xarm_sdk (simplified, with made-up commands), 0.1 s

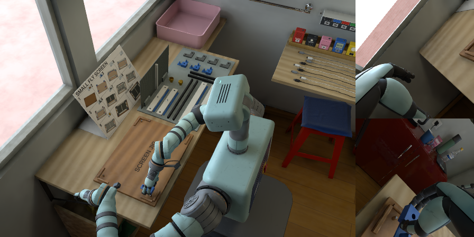R 338 71 76, 10 -1 -99, 11 99 0, 27, tips 13 19 104, 18 58 105, 3 59 105. L 516 254 130, 10 -1 -99, -99 0 -10, 81, tips 13 10 103, 18 -89 104, 3 -90 105. Base. Camera -85 700 1384, 28 -60 -75, -91 -42 0
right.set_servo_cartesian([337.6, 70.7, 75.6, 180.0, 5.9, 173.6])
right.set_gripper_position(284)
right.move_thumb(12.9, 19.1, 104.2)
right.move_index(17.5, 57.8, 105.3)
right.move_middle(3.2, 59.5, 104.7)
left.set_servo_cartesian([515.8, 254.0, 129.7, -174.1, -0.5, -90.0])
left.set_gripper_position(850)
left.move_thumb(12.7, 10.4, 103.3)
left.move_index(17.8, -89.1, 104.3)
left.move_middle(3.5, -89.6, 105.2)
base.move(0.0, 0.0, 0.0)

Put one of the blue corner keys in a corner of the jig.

right.set_servo_cartesian([335.9, 70.2, 70.2, 179.8, 6.3, 174.6])
right.set_gripper_position(131)
right.move_thumb(14.5, 38.7, 98.3)
right.move_index(16.8, 43.7, 101.3)
right.move_middle(3.5, 53.3, 102.7)
left.set_servo_cartesian([515.7, 253.0, 130.0, -174.1, -0.4, -90.0])
base.move(0.0, -0.1, 0.0)
